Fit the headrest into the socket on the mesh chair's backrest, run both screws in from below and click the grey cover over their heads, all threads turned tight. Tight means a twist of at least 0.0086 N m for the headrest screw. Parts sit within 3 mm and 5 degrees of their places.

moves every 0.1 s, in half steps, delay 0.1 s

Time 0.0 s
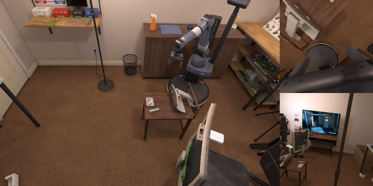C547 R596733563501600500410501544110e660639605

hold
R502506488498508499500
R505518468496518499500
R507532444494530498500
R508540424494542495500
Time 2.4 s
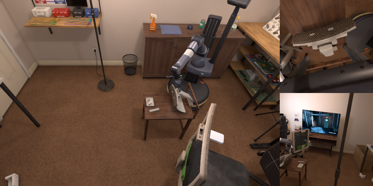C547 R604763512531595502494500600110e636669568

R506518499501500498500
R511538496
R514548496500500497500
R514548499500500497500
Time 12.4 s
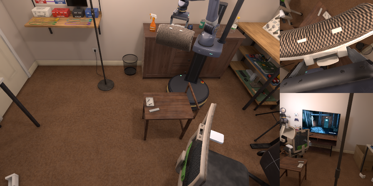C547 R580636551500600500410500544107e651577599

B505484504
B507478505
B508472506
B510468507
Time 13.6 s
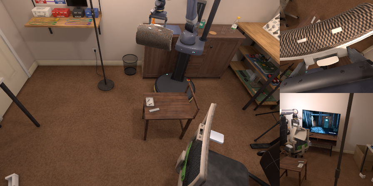C547 R536635549500600500407500536107e605577602

B520435515
B521432515
B521432515
B521431516
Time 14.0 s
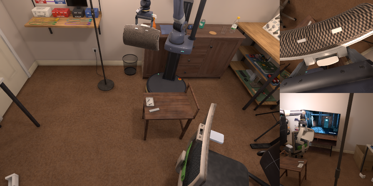C547 R509636546500600500405500532107e577577603

B521431516
R503494503 B521430516
B521433516
B521432516
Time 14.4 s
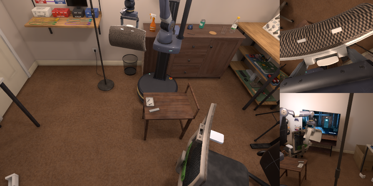C547 R482636543500600500404500527107e547577602

B520434515
B519436514
B519439514
B518442514
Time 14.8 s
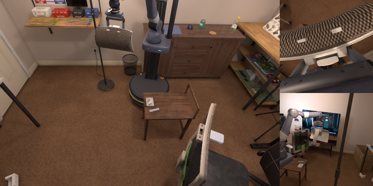C547 R457636538500600500403500523107e518577600

B516446512
B515449511
B514454511
B513457510
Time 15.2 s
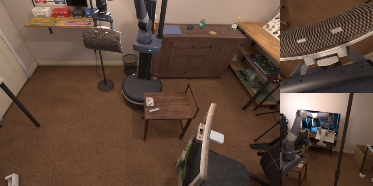C547 R436636533500600500402500519107e494577597

B511462509
B510467507
B508473506
B506478505
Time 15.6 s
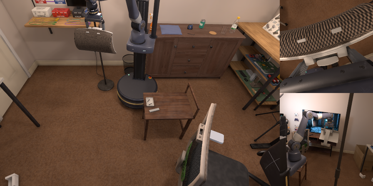C547 R422636529500600500401500517107e478577594

B505483504
B503489503
B502495501
B503497501
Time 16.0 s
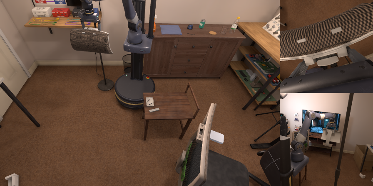C547 R416636527500600500401500515107e470577593

B509492503
B517484506
B525477509
B532471511
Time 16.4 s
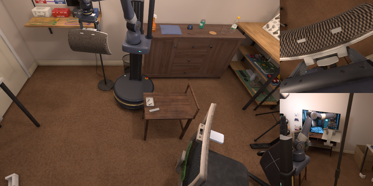C547 R413635522500600500401500514107e467577590

B538466513
B543462515
B546459516
B549456517
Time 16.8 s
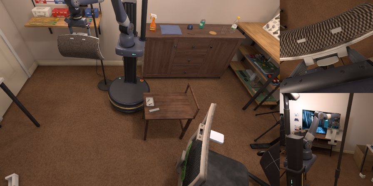C547 R400635503500600500400500510107e452577575

B549456517
B548457516
B545460515
B541464514
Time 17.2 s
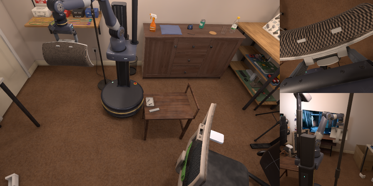C547 R384636480500600500400500505107e433577554

B537467513
B531472511
B523479508
B515486505
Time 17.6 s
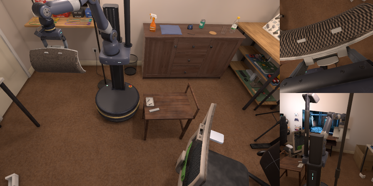C547 R374636462500600500400500501107e419577537

B507493503
B504497503
B505497506
B511494512
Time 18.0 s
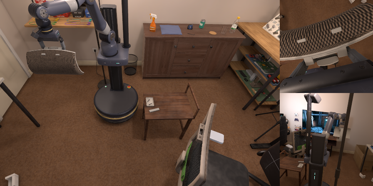C547 R373635459500600500400500500107e416577533

B516490518
B521486523
B526484529
B531482534
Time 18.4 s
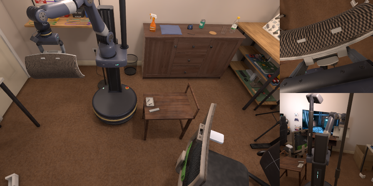C547 R376635447500600500400500494107e414577525

B535479540
B539476544
B543474548
B547472553
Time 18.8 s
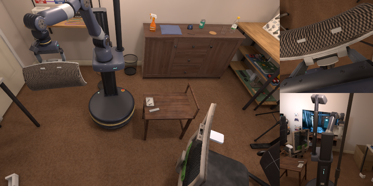C547 R384635425500600500402500481107e412577507

B550471556
B553470559
B555468561
B558466565
